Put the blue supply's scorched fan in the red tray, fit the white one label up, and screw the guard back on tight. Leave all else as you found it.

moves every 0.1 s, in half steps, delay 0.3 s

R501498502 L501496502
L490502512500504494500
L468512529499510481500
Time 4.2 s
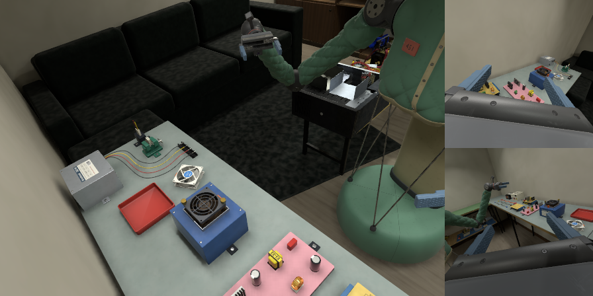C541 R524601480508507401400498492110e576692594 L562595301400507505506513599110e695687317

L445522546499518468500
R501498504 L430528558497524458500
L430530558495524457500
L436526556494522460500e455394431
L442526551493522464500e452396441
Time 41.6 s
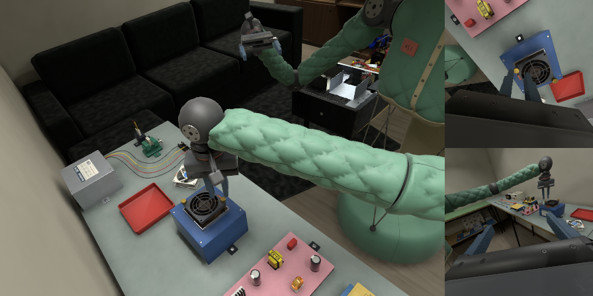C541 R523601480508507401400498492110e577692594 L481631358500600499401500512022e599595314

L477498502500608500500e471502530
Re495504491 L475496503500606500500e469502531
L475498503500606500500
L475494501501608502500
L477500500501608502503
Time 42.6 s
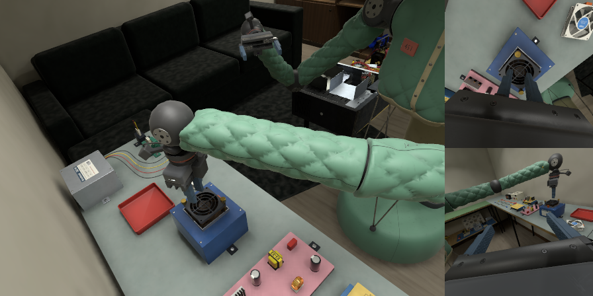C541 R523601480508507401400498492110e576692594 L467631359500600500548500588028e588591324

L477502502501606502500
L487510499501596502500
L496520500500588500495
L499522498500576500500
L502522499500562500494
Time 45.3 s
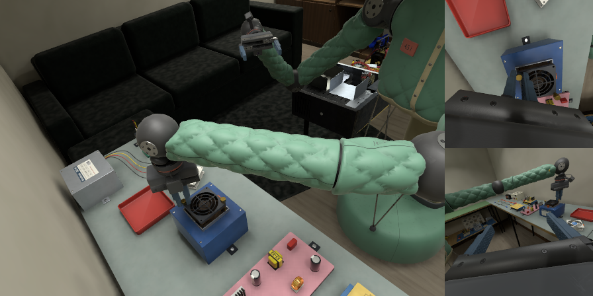C541 R523601480508507401400498492110e576692594 L458638360500600500595500531012e582594331

L504498499500392500500
L506498498500394500500
L506498498500394500500
L504498499500394500500
L504498499500394500500
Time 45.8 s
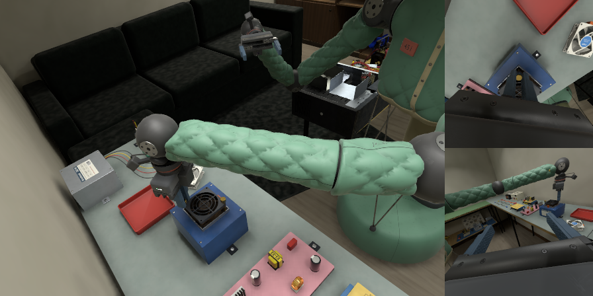C541 R523601480508507401400498492110e576692594 L458638360500600500535500594012e582594332

L504498500500390500500
L504498500500392500500
L504498500500392500500
L504498500500392500500
L504498499500394500500
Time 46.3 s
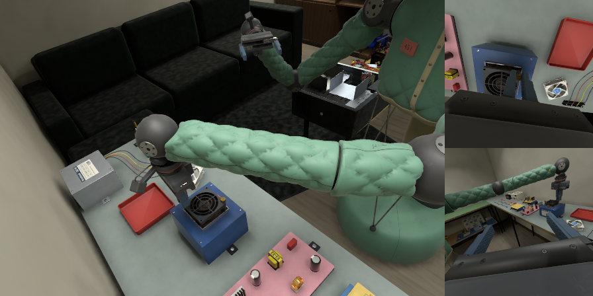C541 R523601480508507401400498492110e576692594 L458638360500600500434500575012e582595332

L504498499500392500500
L504498499500390500500
L504498499498392501500
L504498499498390501500
L504498499500406500510
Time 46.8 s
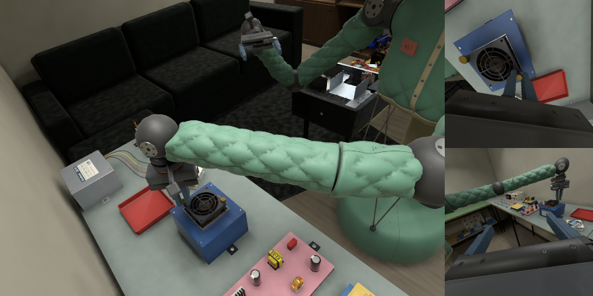C541 R523601480508507401400498492110e576692594 L458638360500600500401500486012e582597332

L504498499500444500500
hold
L503496501
hold
hold
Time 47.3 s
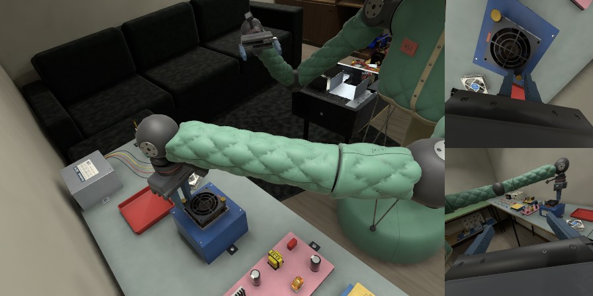C541 R523601480508507401400498492110e576692594 L458638360500600500442500419022e582598332

hold
L504496499501542502500
L504496499500586500500
L504496499500604500500
L502498499500604500500
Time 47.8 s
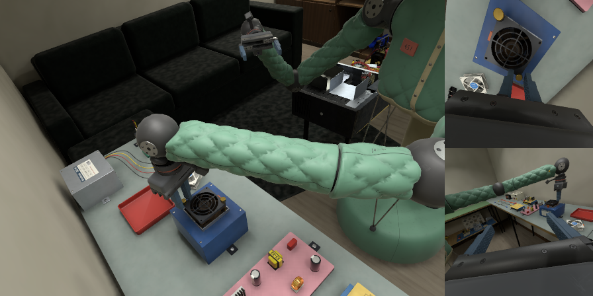C541 R523601480508507401400498492110e576692594 L458638360500600500444500417022e582598332

L501498497500606500500
L504498499500606500500
L504496499500606500500
L504496499500604500500
L502496499500606500500
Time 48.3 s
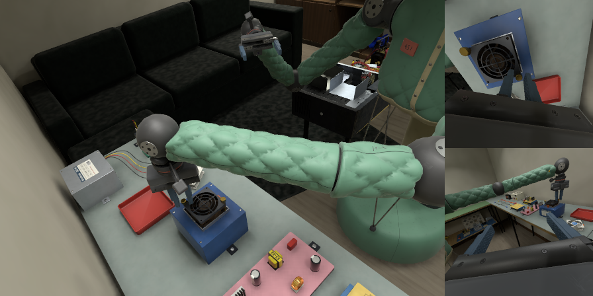C541 R523601480508507401400498492110e576692594 L458638360500600500400500491022e582596332

L502498499500606500500
L504496499500606500500
L504496500500604500500
L504496499500606500500
L502496499502604499500
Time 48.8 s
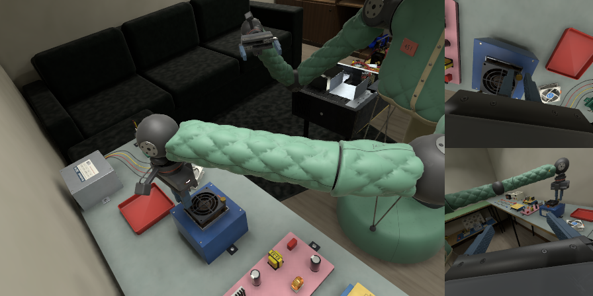C541 R523601480508507401400498492110e576692594 L458639360500600499436500577022e582595332

L502496499502606499500
L502498499500608500500
L504498499501608502500
L504496499500606500500
L504496499500604500500
